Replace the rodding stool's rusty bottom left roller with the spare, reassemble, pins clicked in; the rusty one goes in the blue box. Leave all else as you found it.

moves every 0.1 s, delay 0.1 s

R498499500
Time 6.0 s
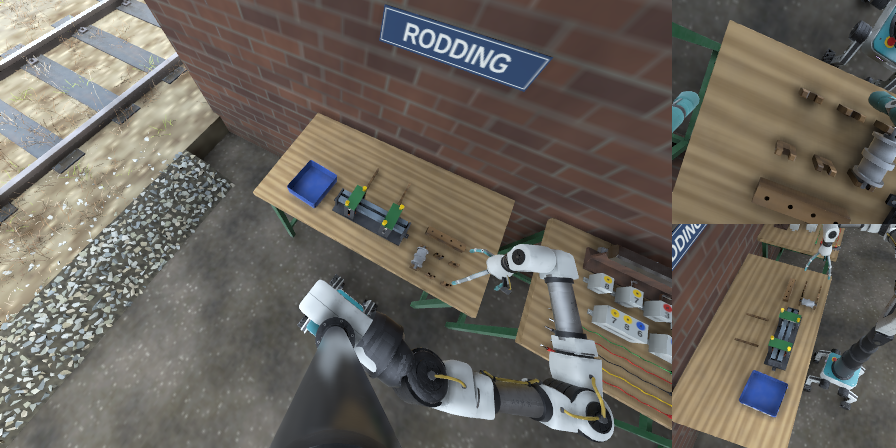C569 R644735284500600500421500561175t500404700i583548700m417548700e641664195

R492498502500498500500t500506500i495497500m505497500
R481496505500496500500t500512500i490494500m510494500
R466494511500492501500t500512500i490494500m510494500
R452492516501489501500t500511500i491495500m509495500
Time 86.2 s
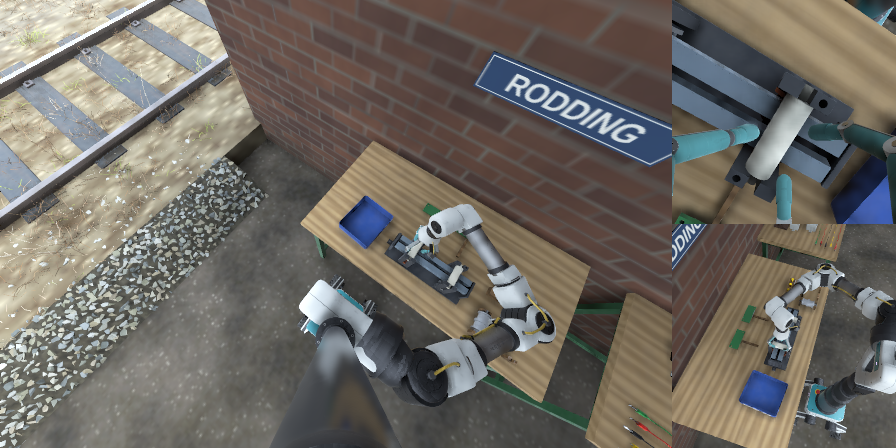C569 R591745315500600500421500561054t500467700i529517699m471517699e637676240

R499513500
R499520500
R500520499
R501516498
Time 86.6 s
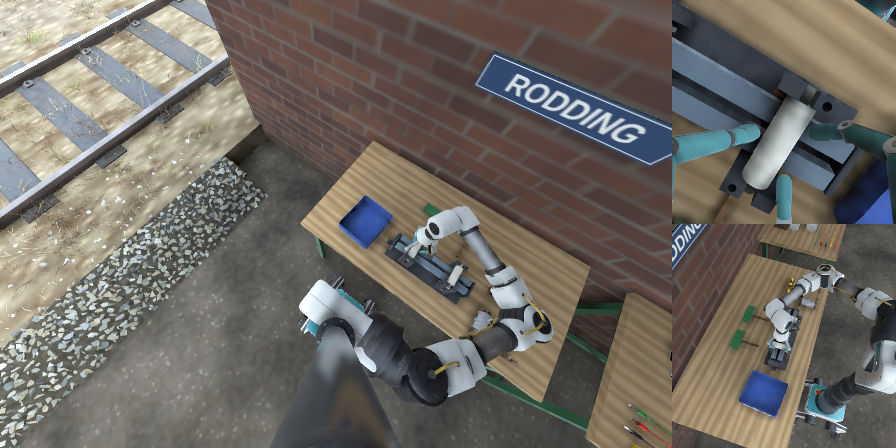C569 R592751315500600500420500561054t500467700i529517699m471517699e636679239

hold
hold
hold
R499500499
hold
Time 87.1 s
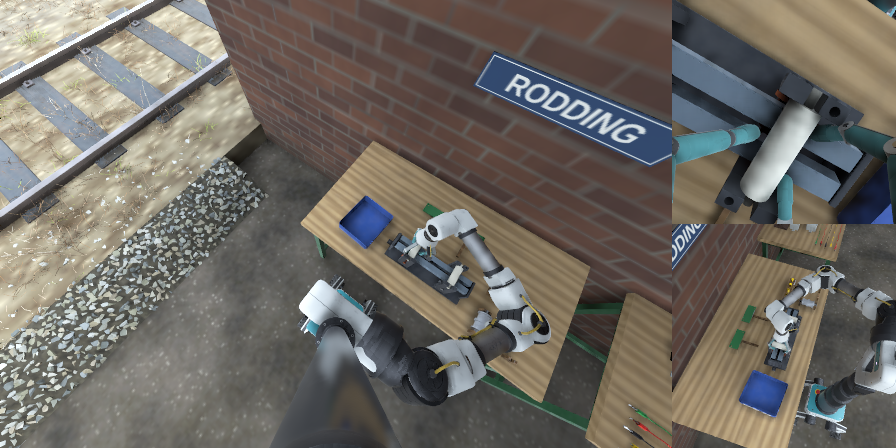C569 R592753315500600500421500561054t500467700i528518699m471518699e637680238

Rm499498501
Rt500504501i497495501m503496501
Ri498494501m502495501
Rt500505501i499493501m504494500
Rt500506500i498492500m504493499
Rt500507499i497493498m504493498
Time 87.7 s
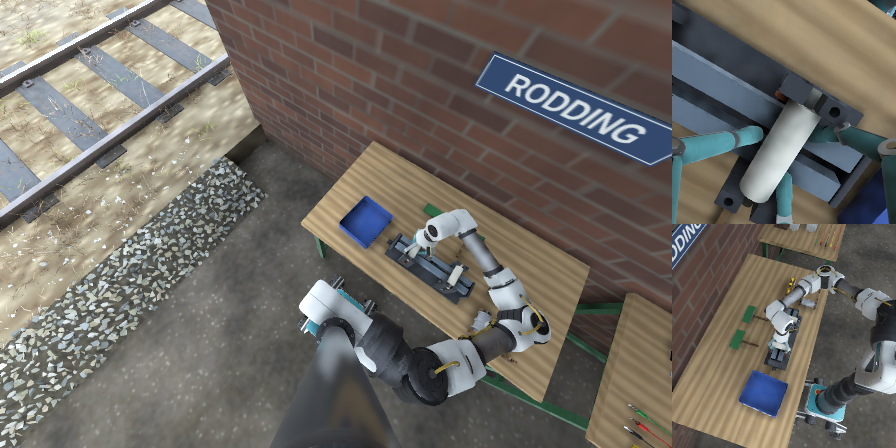C569 R592753315500600500421500561043t500473701i525515700m475514700e637680238

Rt500507499i499494498
hold
hold
Rt500507499i503501501m497502501
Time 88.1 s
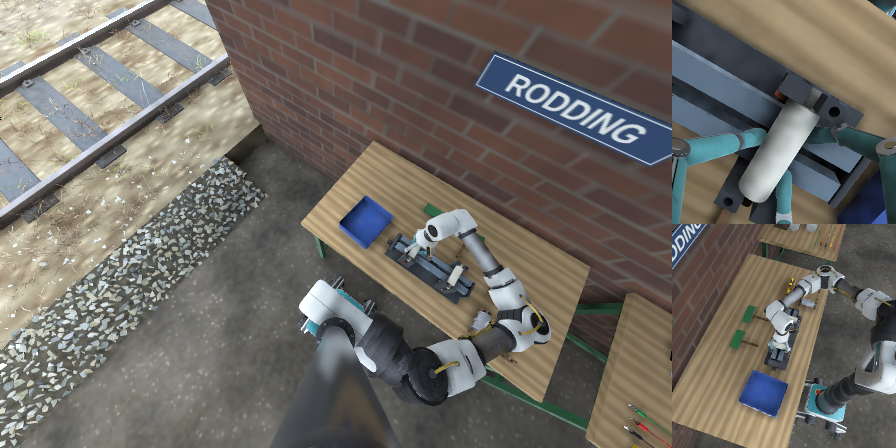C569 R592753315500600500421500561039t500475701i523513699m477513699e637680238

Rt500508498i505502501m495503501
Rt500509498i506503501m494503501
Rt500508498i507500500m494499500
Rt500508498i507497500m495496500
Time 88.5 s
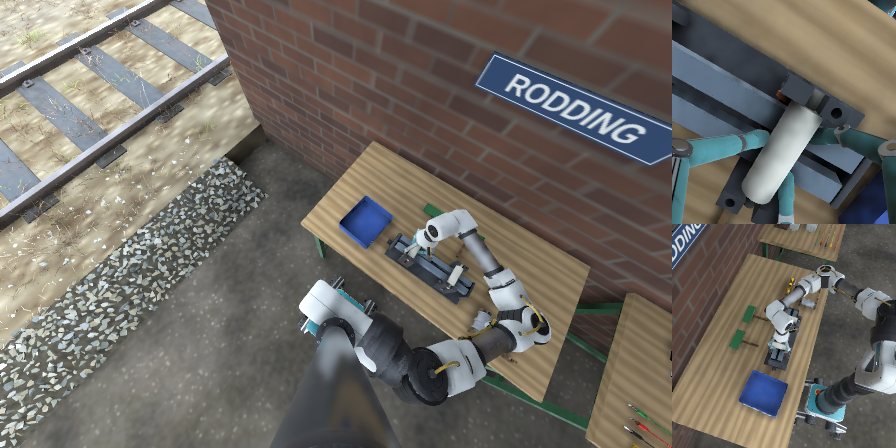C569 R592753315500600500421500561042t500479700i524518700m474518700e637680238

Rt500508498i505496500m497495499
hold
hold
hold
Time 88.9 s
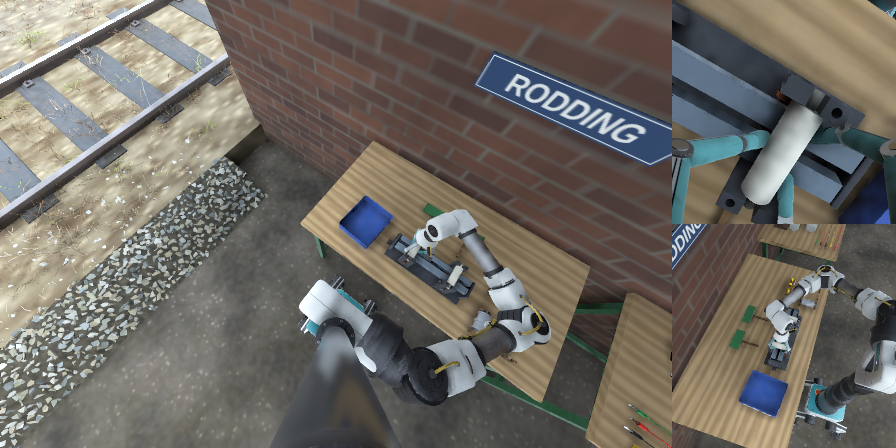C569 R592753315500600500421500561042t500479700i525517700m474517699e636680238

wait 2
R497489500
R497480500
R497472500
R499470499t500505499m503498500
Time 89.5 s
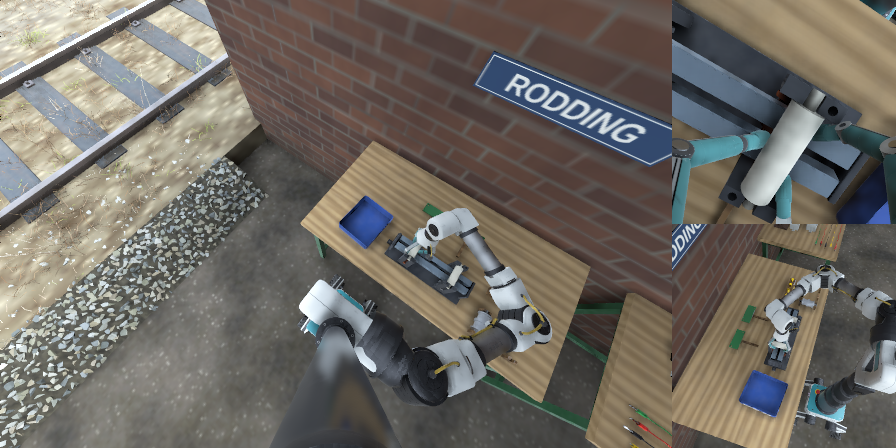C569 R592747315500600500421500561044t500480700i529516700m472516699e637678239

R506470492t500506499i502497500m504499501
R515471482t500506499m503499501
R528478469t500507499i502497500m503497501
R538486457t500507498i502497499m504494499
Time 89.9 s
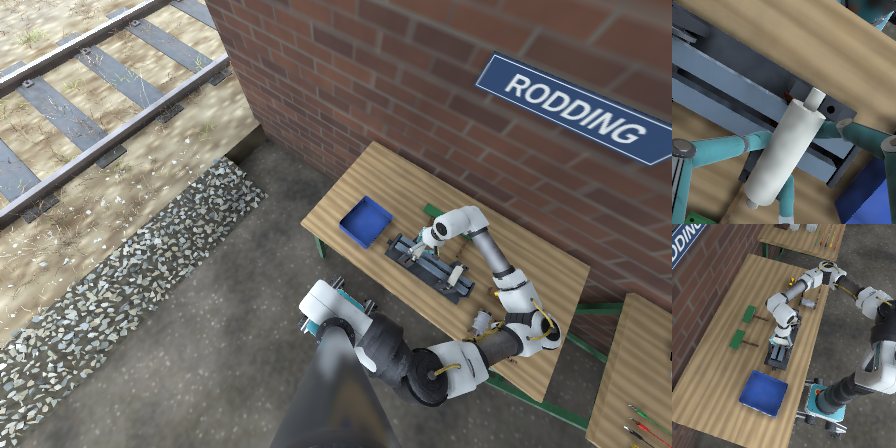C569 R596739310500600500420500561044t500481700i530515700m474518701e640674233

R545494450t500507498i503496500m504491499e512486429
R548497448e508485426
R548498447e503484427
R547498448
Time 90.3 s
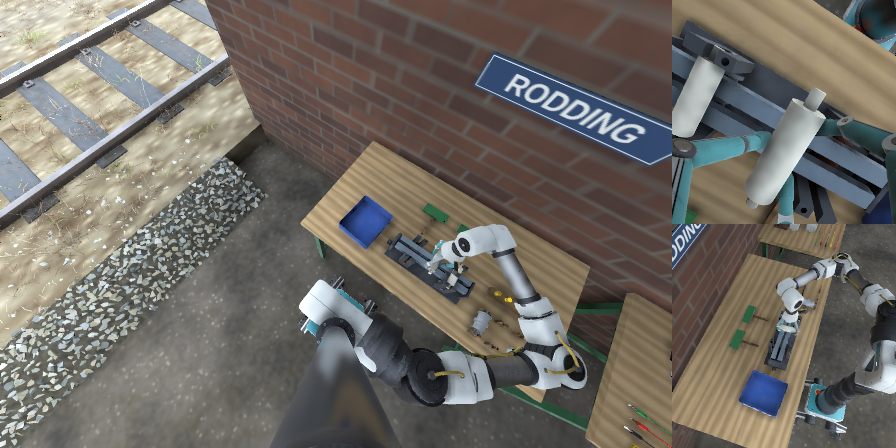C569 R614739292500600500420500561044t500481700i533514700m475517701e642669210

R547498448
R547498448
R548500448
R547503447
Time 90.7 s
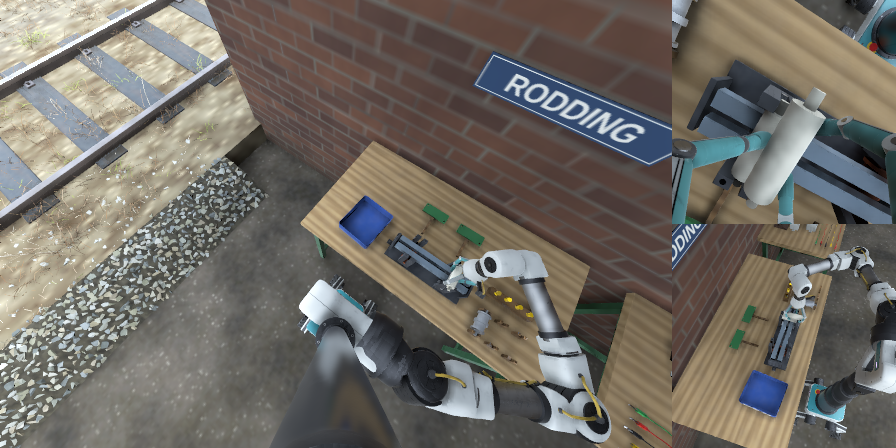C569 R630739275500600500420500561044t500481700i533514700m475517701e640664189

R547506448
R546510448
R546514449
R546517449
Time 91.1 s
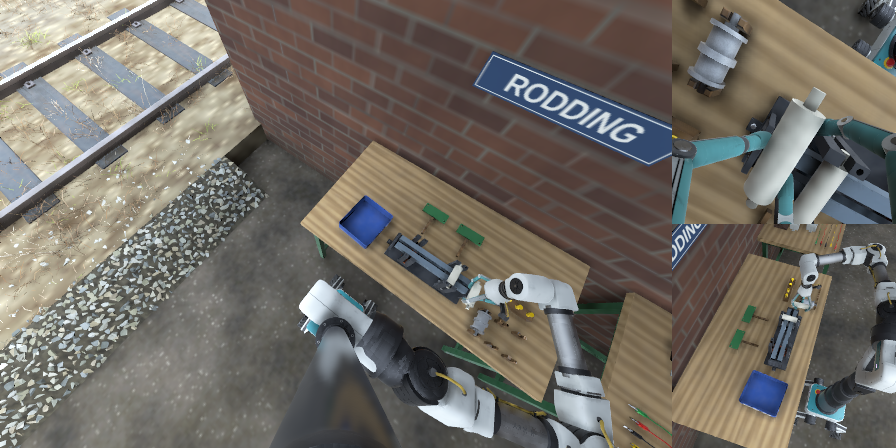C569 R644742260500600500420500561044t500481700i533514700m475517701e634659172

R546519450
R546520450
R545520450
R545520450
